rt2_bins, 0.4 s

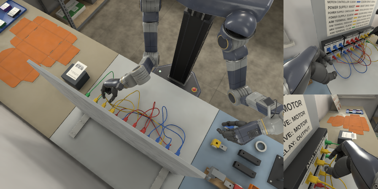R 563 -163 204, 60 -3 -80, -5 -100 0, 11, tips 15 28 125, 15 66 125, 7 43 74, -10 40 66, -21 39 60. L 422 360 271, -2 -61 -79, -95 25 -16, 11, tips 15 -28 124, 15 -65 125, 7 -43 74, -10 -40 66, -21 -39 59. Base. Camera 738 181 1056, -31 -23 -92, -54 84 -3

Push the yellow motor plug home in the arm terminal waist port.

0 134 128 123 128 128 128 225 128 128 128 128 128 128 128 128 128 128 128 128 128 128 128 128 128 128 128 128 128 226 128 128 128 128 128 128 128 128 128 128 128 128 128 128 128 128 128 128
